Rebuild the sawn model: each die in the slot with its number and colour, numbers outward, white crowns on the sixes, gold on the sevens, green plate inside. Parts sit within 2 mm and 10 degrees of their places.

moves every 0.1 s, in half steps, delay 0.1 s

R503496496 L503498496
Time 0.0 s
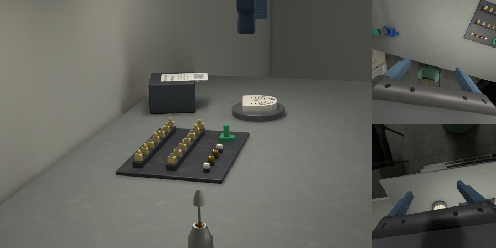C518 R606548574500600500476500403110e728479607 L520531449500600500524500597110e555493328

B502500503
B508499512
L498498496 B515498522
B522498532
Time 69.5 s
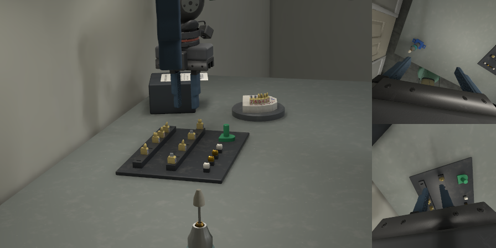C518 R496590559501600500594499465028e606481596 L494531405500600500499500600110e559492297

R448508458500492502500
R463514469500494502500
R482514483
R495510495
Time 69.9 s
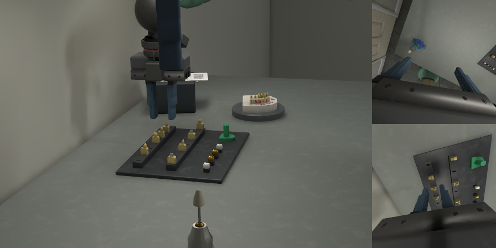C518 R483594549500600501596500472028e592481588 L494531405500600500499500600110e559492297

R502504500
hold
hold
R502496498
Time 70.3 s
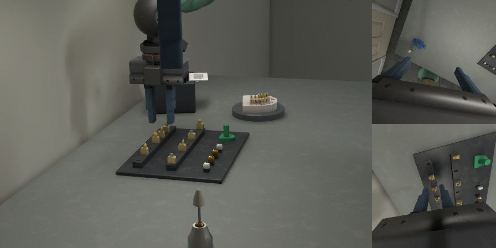C518 R483595549500600500596500472028e591482587 L494531405500600500499500600110e559492297

hold
R502504500
R502514500498500500494
R504520499
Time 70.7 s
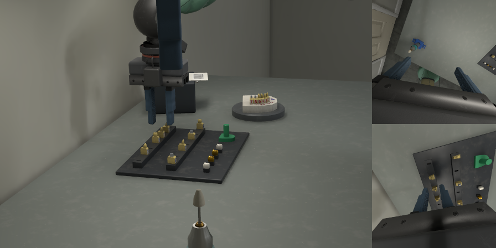C518 R483596549500600500596500472028e591482587 L494531405500600500499500600110e559492297

R504520497
R502512498
R502506498
R502502498
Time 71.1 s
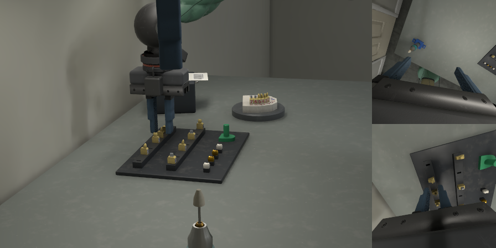C518 R483601549500600500596500472022e590485587 L494531405500600500499500600110e559492297

hold
hold
R504496499500500500478
hold
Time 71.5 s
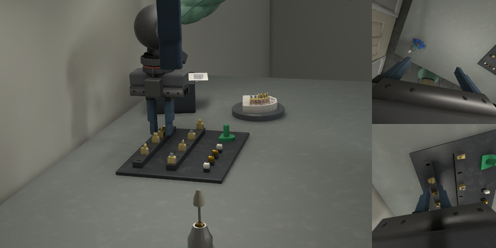C518 R483601549500600500596500472022e589485587 L494531405500600500499500600110e559492297

hold
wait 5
R502492500
R502488500
R502486498
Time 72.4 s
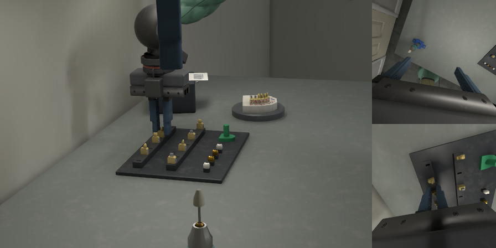C518 R483601549500600499596500472013e589485587 L494531405500600500499500600110e559492297

R502482498
R504472497
R504462499
R511446506
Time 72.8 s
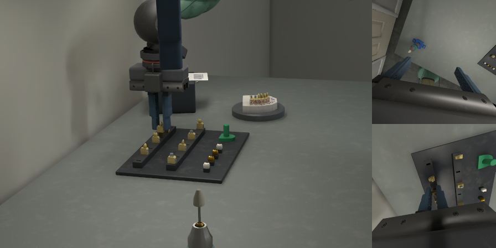C518 R483598549500600499596500472013e591484587 L494531405500600500499500600110e559492297

R524436516
R546442533
R568458551
R580476561
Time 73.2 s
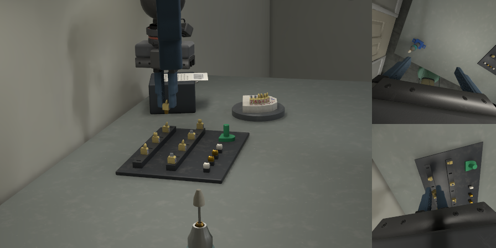C518 R488587553500600499596500472013e599480592 L494531405500600500499500600110e559492297

R583488562
R583496564502498498500
R582498563
R582496563
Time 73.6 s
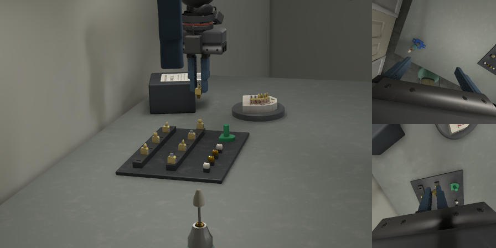C518 R505584567500600499596500473013e619485605 L495531405500600500499500600110e559492297

R583494564
R580494561
R578496559
R566498550
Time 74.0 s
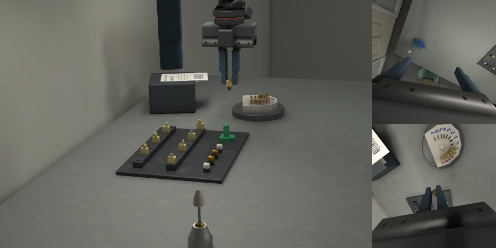C518 R522584581500600499596500473013e641499616 L494531405500600500499500600110e559493297

R553498540
R546498533
R545500531
R548506535e535620499
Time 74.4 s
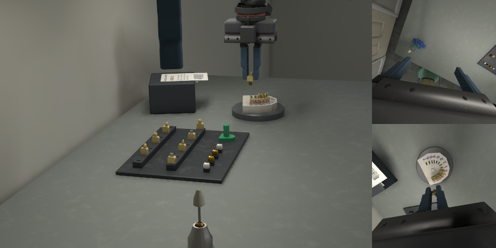C518 R533584590500600499596500473013e657525621 L494531405500600500499500600110e559493297

R553514538e535604493
R540524526e525552495
R521530512
R509524502
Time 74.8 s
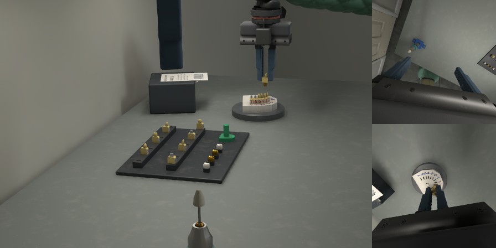C518 R542588597500600499596500473013e665553619 L495531405500600500499500600110e559493297

R504516499
R504508499
hold
hold
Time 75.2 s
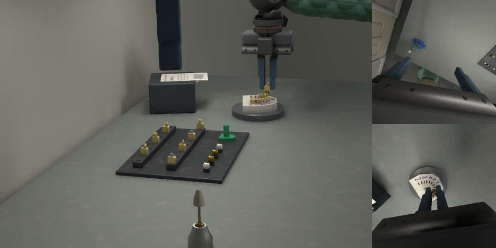C518 R543592598500600500596500473013e666555619 L494531405500600500499500600110e559493297

hold
hold
R501500496
R501504496500500502500
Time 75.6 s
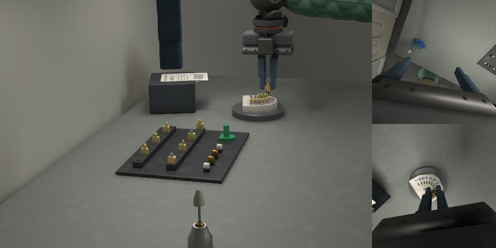C518 R543592598500600500596500473013e667555619 L494531405500600500499500600110e559493297

R503506495
R503508495
R504508497
R504506499
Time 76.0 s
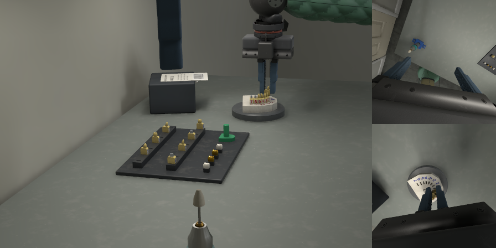C518 R543595597500600500596500473013e667556619 L494531405500600500499500600110e559493297

R502506498
R502508498
R504506497
R504508497
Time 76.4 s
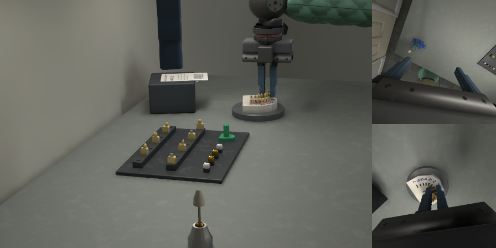C518 R543597597500600500596500473013e667556619 L494531405500600500499500600110e559493297

hold
hold
R504498497500500500510
R504498497498500500505
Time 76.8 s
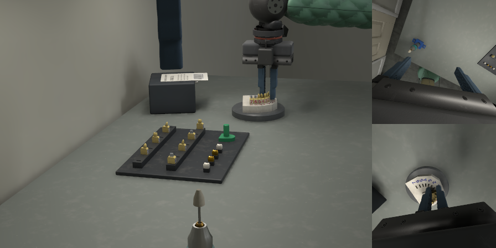C518 R543598597500600500596500473013e667556619 L494531405500600500499500600110e559493297

hold
hold
hold
R502488498
